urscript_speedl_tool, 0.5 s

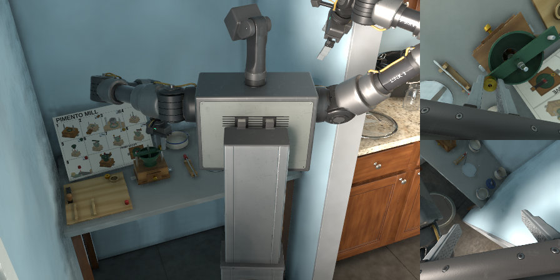R 355 487 1300, -17 83 53, 27 -48 84, 110. L -256 1056 1564, 0 100 0, -83 0 55, 22. Base. Camera 1201, -2 55 84, 100 3 0

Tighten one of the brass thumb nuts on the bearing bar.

speedl(in_tool([0.000, 0.000, 0.000, 0.00, 0.00, 0.00]), a=5) # right
rq_move(0) # right
speedl(in_tool([0.000, 0.001, 0.000, 0.00, 0.00, 2.05]), a=5) # left
rq_move(254) # left
set_base([0.000, 0.000, 0.000])
